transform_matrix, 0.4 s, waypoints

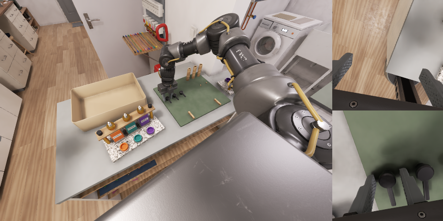R 555 -352 28, 0 0 -100, -8 -100 0, 40. L 523 357 268, 0 0 -100, 0 -100 0, 110. Base. Head -34 53. Camera 112 -42 605, 50 -34 -80, -56 -83 0
right matrix: 0.997 -0.080 0.000 0.555 -0.080 -0.997 0.002 -0.352 0.000 -0.002 -1.000 0.028; gripper: 0.040
left matrix: 1.000 0.000 0.000 0.523 0.000 -1.000 0.000 0.357 0.000 0.000 -1.000 0.268; gripper: 0.110
base: 0.000 0.000 0.000
head: -0.596 0.922

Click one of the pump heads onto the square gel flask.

right matrix: 0.997 -0.080 0.000 0.555 -0.080 -0.997 0.002 -0.352 0.000 -0.002 -1.000 0.030; gripper: 0.000
